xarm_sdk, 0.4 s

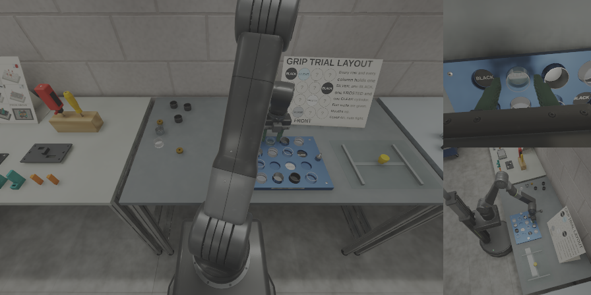R 508 -211 46, 0 0 -100, 0 -100 0, 52. Base. Head 0 49. Camera -89 -1 670, 66 0 -75, 0 -100 0
arm.set_servo_cartesian([508.0, -211.4, 46.0, -179.9, 0.1, -0.1])
arm.set_gripper_position(402)
base.move(0.0, 0.0, 0.0)
head.move(0.0, 48.8)

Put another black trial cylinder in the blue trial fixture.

arm.set_servo_cartesian([533.7, -146.5, 86.3, -180.1, -0.1, 0.0])
base.move(0.0, -0.1, 0.0)
head.move(-0.2, 48.7)
